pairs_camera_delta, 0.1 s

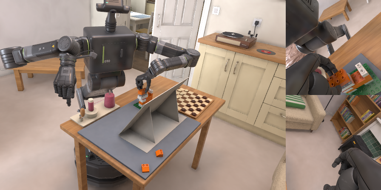R -303 18 928, -8 87 49, 5 50 -87, 29, tips 15 16 124, 15 77 126, 6 43 74, -10 40 66, -21 39 59. L 3 -33 1391, -8 87 48, 73 38 -57, 27, tips 15 -25 124, 23 -68 125, 6 -67 125, -11 -43 56, -22 -42 51. Base. Camera 785, 8 -87 -49

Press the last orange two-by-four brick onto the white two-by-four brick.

R: position x=+0 y=+0 z=+0 grip=-1 thumb thumb_x=+0 thumb_y=+0 thumb_z=+0 index index_x=+0 index_y=+0 index_z=+0 middle middle_x=+0 middle_y=+0 middle_z=-1 ring ring_x=+0 ring_y=+0 ring_z=+0 little little_x=+1 little_y=-1 little_z=-1 | L: position x=+0 y=+5 z=+1 rotation rx=-0.1 ry=+1.3 rz=+0.7 grip=-16 thumb thumb_x=+3 thumb_y=-28 thumb_z=-10 index index_x=-1 index_y=+14 index_z=-4 middle middle_x=-1 middle_y=+14 middle_z=-5 ring ring_x=+0 ring_y=+0 ring_z=+1 little little_x=+1 little_y=+1 little_z=+1 | base forward=+0 left=+0 turn_left=+0.0
